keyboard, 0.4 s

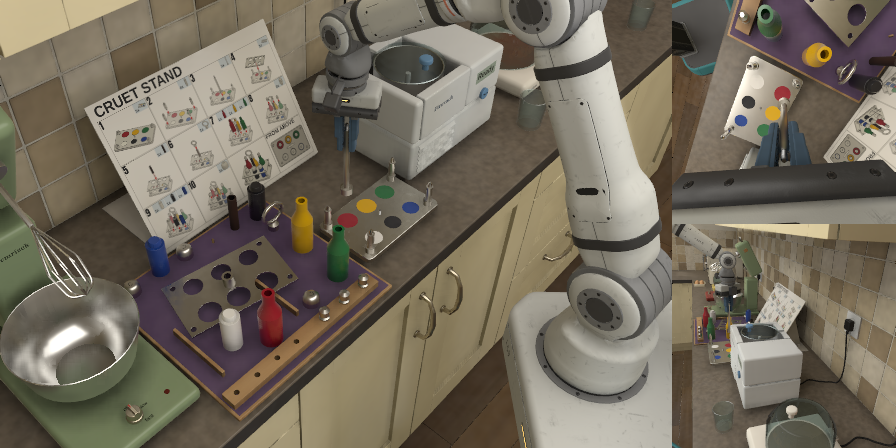R 29 807 1016, 2 100 0, -98 2 20, 10. Base. Camera 1011, 1 70 71, 100 -1 0

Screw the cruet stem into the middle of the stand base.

> d60 f34 w13 q16 x10
